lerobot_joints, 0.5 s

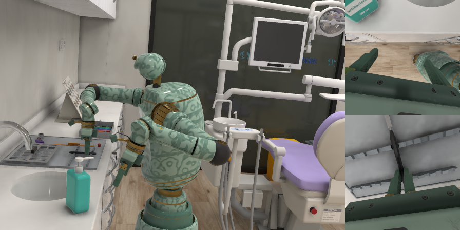R joints 105 18 -98 110 121 -100 130, 425 -25 33, -1 0 -100, -14 -99 1, 9. L joints -54 56 79 139 121 -103 28, 304 445 81, 32 -12 -94, -34 -94 0, 110. Torso joints 231. Base. Camera 450 1788 600, -23 -95 -19, -97 21 9
{"right_j1.pos": 105.3, "right_j2.pos": 17.9, "right_j3.pos": -97.7, "right_j4.pos": 109.8, "right_j5.pos": 120.9, "right_j6.pos": -99.7, "right_j7.pos": 130.3, "right_grip.pos": 8, "left_j1.pos": -54.4, "left_j2.pos": 55.7, "left_j3.pos": 79.0, "left_j4.pos": 139.0, "left_j5.pos": 121.1, "left_j6.pos": -102.6, "left_j7.pos": 27.7, "left_grip.pos": 100, "t1.pos": 231.4, "forward.pos": 0.0, "left.pos": 0.0, "turn_left.pos": 0.0}

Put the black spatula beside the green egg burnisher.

{"right_j1.pos": 112.3, "right_j2.pos": 26.5, "right_j3.pos": -95.2, "right_j4.pos": 117.0, "right_j5.pos": 129.8, "right_j6.pos": -103.3, "right_j7.pos": 130.0, "right_grip.pos": 0, "left_j1.pos": -54.5, "left_j2.pos": 55.7, "left_j3.pos": 79.1, "left_j4.pos": 139.1, "left_j5.pos": 121.1, "left_j6.pos": -102.6, "left_j7.pos": 27.9, "left_grip.pos": 100, "t1.pos": 231.3, "forward.pos": 0.1, "left.pos": 0.2, "turn_left.pos": 0.0}
